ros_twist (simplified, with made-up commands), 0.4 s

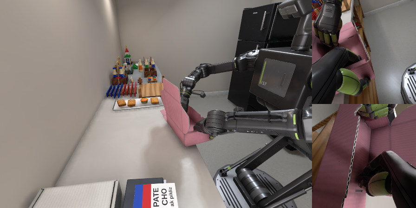R 532 -81 860, 43 -6 -90, 18 98 2, 0, tips 13 43 124, 20 54 125, 4 54 125, -12 54 121, -28 54 108. L 418 96 869, -30 -14 -94, -22 97 -8, 3, tips 15 -40 122, 24 -59 125, 4 -59 124, -12 -60 120, -27 -60 109. Base. Camera 688 616 1312, -6 -90 -44, -99 9 -5

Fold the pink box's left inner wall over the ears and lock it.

right_twist: {linear: {x: -0.001, y: 0.000, z: 0.000}, angular: {x: 0.00, y: 0.00, z: 0.00}}
right_gripper: {position: 0.000}
right_thumb: {thumb_x: 0.000, thumb_y: 0.000, thumb_z: 0.000}
right_index: {index_x: 0.000, index_y: 0.000, index_z: 0.000}
right_middle: {middle_x: 0.000, middle_y: 0.000, middle_z: 0.000}
right_ring: {ring_x: 0.000, ring_y: 0.000, ring_z: 0.000}
right_little: {little_x: 0.000, little_y: 0.000, little_z: 0.000}
left_twist: {linear: {x: 0.001, y: 0.001, z: 0.001}, angular: {x: 0.00, y: 0.16, z: -0.02}}
left_gripper: {position: 0.000}
left_thumb: {thumb_x: 0.002, thumb_y: -0.009, thumb_z: -0.003}
left_index: {index_x: -0.002, index_y: 0.006, index_z: 0.000}
left_middle: {middle_x: 0.000, middle_y: 0.007, middle_z: -0.001}
left_ring: {ring_x: 0.000, ring_y: 0.000, ring_z: 0.000}
left_little: {little_x: 0.001, little_y: 0.004, little_z: 0.001}
cmd_vel: {linear: {x: 0.000, y: 0.000}, angular: {z: 0.000}}
